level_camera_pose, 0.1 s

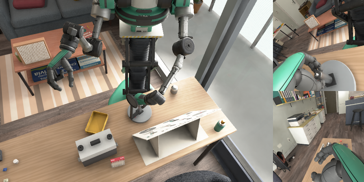R -248 614 471, 34 66 -67, -89 -1 -45, 27, tips 15 26 125, 24 67 126, 7 68 126, -10 40 66, -21 39 59. L 67 1020 650, -1 100 1, 81 2 -58, 18, tips 14 -29 124, 23 -63 124, 6 -62 125, -10 -43 56, -22 -42 51. Base. Camera 1109, 4 80 60, 100 -4 0
R438653368534566433411499455027t500500500i500500500m500500500r500500500l500500500 L517755413499600501581502442018t500500500i500500500m500500500r500500500l500500500 B500500500

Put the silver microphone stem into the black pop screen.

R438653368534566433411499455028m500501500 L517755413500600501582501443003t502489497i500503499m500502499l501501501
